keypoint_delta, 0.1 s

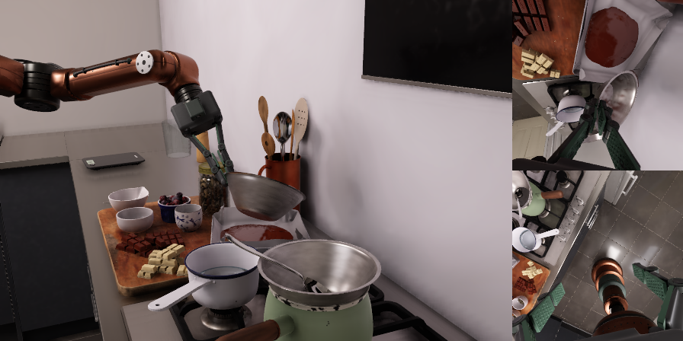R -361 75 525, 0 100 0, -39 0 -92, 138. L -69 287 995, 41 78 -48, 91 -37 18, 4. Camera 1388, -1 27 96, 100 2 0

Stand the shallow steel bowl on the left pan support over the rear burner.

R500500500500500500500500500 L517506460511500515521502523
